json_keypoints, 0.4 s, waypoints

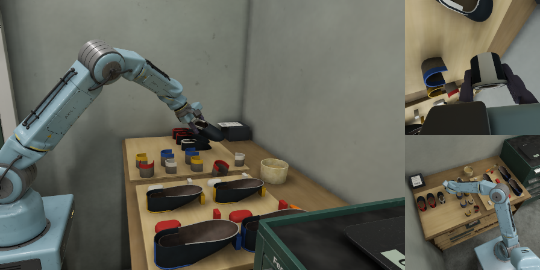R 659 217 123, 57 -1 -82, 71 52 49, 46. Camera 357 -820 416, 29 92 -28, 96 -29 3
{"arm": {"points": [590.1, 217.3, 221.6, 635.4, 199.6, 107.0, 681.8, 233.5, 139.0]}}

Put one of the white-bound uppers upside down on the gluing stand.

{"arm": {"points": [595.0, 230.3, 230.2, 651.8, 233.3, 119.8, 699.0, 226.1, 162.4]}}
